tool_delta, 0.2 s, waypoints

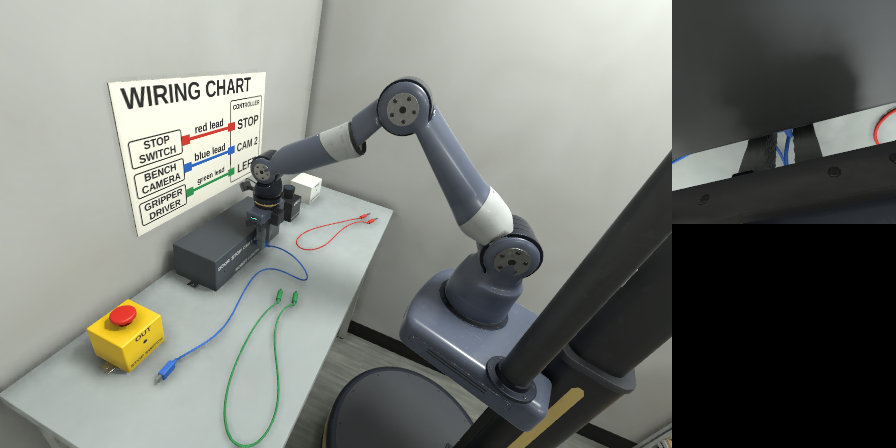R -105 523 685, 0 100 0, 35 0 94, 17. Base. Camera 576, 10 53 84, 98 -18 0

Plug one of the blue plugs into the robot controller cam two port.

R500500500500500500513 B500500500
